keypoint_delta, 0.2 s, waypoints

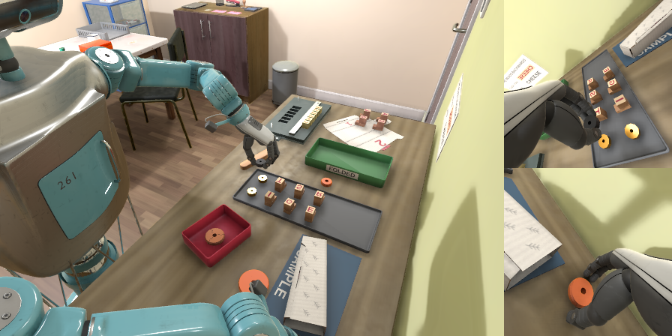R 87 606 171, 0 100 0, 98 0 -18, 64, tips 15 7 124, 24 86 125, 7 86 125. L 7 522 671, 0 100 0, -97 0 24, 19, tips 15 -30 124, 23 -63 125, 7 -65 125. Base. Camera 623, -2 63 78, 100 3 0

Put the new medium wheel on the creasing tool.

R500502501505501498496500500t500500500i500500500m500500500 L500500500514500496486500503t502480493i499510497m500509496 B501500500
